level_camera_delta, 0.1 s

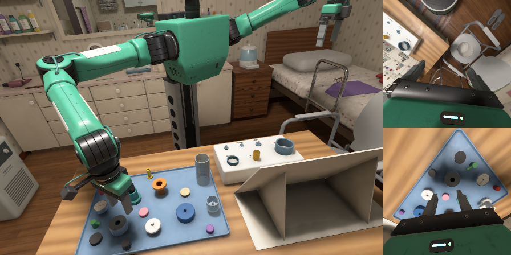R -238 474 364, 0 100 1, -87 -1 48, 49. L 506 165 823, 0 100 0, 78 0 62, 110. Base. Camera 579, -4 53 85, 100 8 0

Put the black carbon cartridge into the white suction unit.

R446522477499500500500 L500500500500500500500 B500500500
